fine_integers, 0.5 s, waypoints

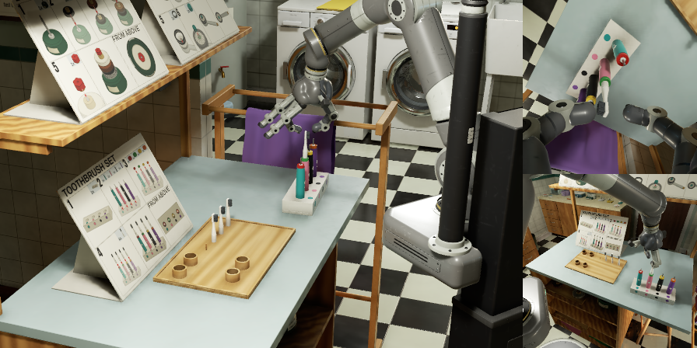R 665 30 1081, 20 0 -98, 25 97 5, 31, tips 0 -29 158, 30 124 157, 0 26 160, -30 125 157. Camera -1173 1296 1867, 79 -48 -38, -52 -86 0
66464,2998,108095,3823,29191,384,3073,0,-2852,15774,3034,12443,15703,0,2551,15987,-3034,12451,15713

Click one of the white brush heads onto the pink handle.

68227,2300,101061,3810,29204,381,3040,0,-2793,15827,3034,12449,15696,0,2568,15947,-3034,12380,15786
